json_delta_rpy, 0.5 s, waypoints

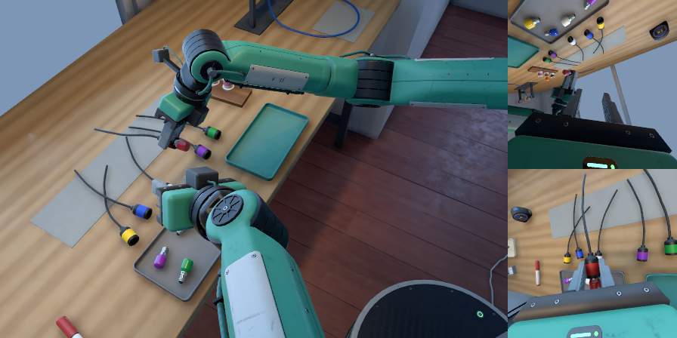R 805 -56 954, 37 28 -89, -12 -93 -34, 25. L 687 119 1077, 74 -44 -51, 65 66 37, 40. Camera 457 411 1578, 20 -57 -80, -95 -33 0

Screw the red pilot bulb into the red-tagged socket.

{"right": {"position": {"x": 3.7, "y": -30.0, "z": -82.9}, "rotation": {"roll": -18.5, "pitch": -3.3, "yaw": 16.1}, "grip": 0.12}, "left": {"position": {"x": 0.0, "y": 0.1, "z": -0.1}}}
